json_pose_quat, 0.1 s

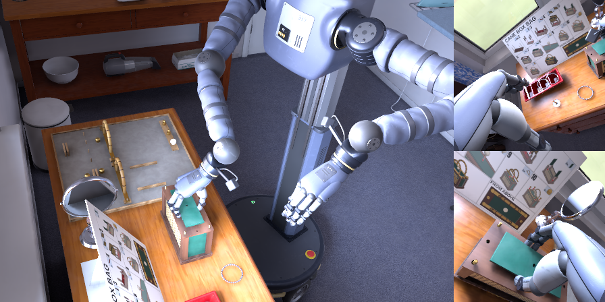R 578 115 143, 0 -1 -100, 95 -32 0, 52, tips 15 13 124, 24 80 125, 6 80 125, -10 43 56, -22 42 51. L 461 420 362, 0 0 -100, -99 17 0, 96, tips 15 12 123, 21 -106 124, 4 -106 125, -13 -107 122, -28 -104 102. Base. Camera 1156 828 1202, -53 -53 -67, -76 64 9
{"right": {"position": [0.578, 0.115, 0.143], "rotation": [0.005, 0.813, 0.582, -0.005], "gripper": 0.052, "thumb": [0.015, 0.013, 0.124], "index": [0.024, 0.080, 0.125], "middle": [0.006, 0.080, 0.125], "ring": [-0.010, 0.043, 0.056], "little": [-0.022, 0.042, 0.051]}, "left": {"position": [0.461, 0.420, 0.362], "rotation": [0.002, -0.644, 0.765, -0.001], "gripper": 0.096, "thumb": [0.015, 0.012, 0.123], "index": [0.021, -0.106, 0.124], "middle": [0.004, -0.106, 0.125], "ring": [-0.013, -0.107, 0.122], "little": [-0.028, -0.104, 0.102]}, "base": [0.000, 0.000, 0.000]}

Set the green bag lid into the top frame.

{"right": {"position": [0.578, 0.115, 0.142], "rotation": [0.005, 0.813, 0.582, -0.006], "gripper": 0.037, "thumb": [0.016, 0.022, 0.123], "index": [0.023, 0.074, 0.124], "middle": [0.006, 0.075, 0.124], "little": [-0.021, 0.042, 0.051]}, "left": {"position": [0.461, 0.420, 0.363]}}
